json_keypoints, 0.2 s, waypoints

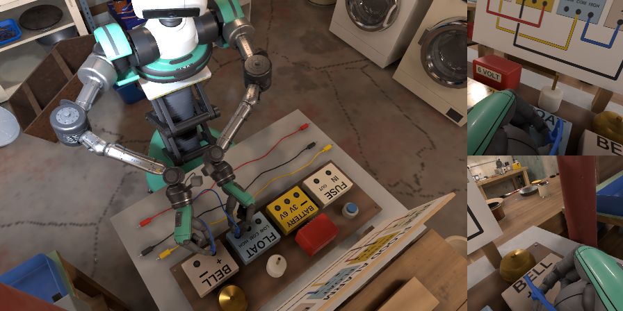R 752 -218 81, 64 43 -64, 58 -81 4, 0, tips 15 36 124, 16 57 125, 7 45 63, -10 43 56, -22 42 51. L 743 -125 78, 60 -49 -63, -69 -71 -10, 0, tips 17 -36 124, 16 -57 125, 7 -45 63, -10 -43 55, -22 -42 51. Base. Camera 1037 -317 982, -48 28 -83, 50 87 1
{"right": {"points": [675.4, -269.3, 157.7, 746.1, -209.9, 80.4, 757.8, -226.3, 81.1], "thumb": [15.3, 35.7, 123.8], "index": [16.2, 56.9, 125.0], "middle": [6.8, 44.7, 62.7], "ring": [-10.2, 42.9, 55.6], "little": [-21.8, 42.1, 50.9]}, "left": {"points": [671.4, -66.3, 154.3, 736.2, -132.4, 77.4, 750.1, -118.1, 79.4], "thumb": [16.6, -36.3, 123.6], "index": [16.2, -57.5, 124.9], "middle": [6.7, -44.9, 62.7], "ring": [-10.0, -42.8, 55.4], "little": [-22.1, -41.9, 50.6]}, "base": [0.0, 0.0, 0.000]}

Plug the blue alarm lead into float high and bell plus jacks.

{"right": {"points": [677.2, -268.2, 146.0, 748.0, -208.6, 68.9, 759.6, -224.9, 69.6], "thumb": [19.1, 67.4, 108.9], "index": [21.9, 26.3, 108.9], "middle": [6.8, 44.8, 62.8], "ring": [-10.6, 43.3, 55.6], "little": [-21.3, 41.2, 50.9]}, "left": {"points": [673.3, -68.2, 144.4, 737.8, -134.2, 66.9, 751.6, -119.9, 68.9], "thumb": [18.5, -66.8, 108.8], "index": [22.0, -27.4, 108.9], "middle": [6.7, -44.9, 62.9], "ring": [-10.4, -43.3, 55.7], "little": [-21.7, -41.9, 50.6]}, "base": [0.2, -0.4, -0.001]}
